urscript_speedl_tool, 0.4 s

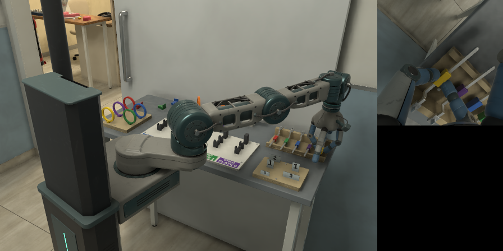R 506 652 1107, 0 100 0, -86 0 52, 9, tips 0 -13 158, 123 0 139, 0 15 158, -123 0 139. Base. Camera 682, 0 45 89, 100 -1 0

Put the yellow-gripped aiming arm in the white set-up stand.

speedl(in_tool([0.000, 0.000, -0.014, 0.00, 0.00, 0.00]), a=5)
rq_move(255)
set_thumb([0.000, 0.037, -0.028])
set_index([-0.023, 0.000, 0.018])
set_middle([0.000, -0.054, -0.048])
set_ring([0.023, 0.000, 0.018])
set_base([0.000, 0.000, 0.000])
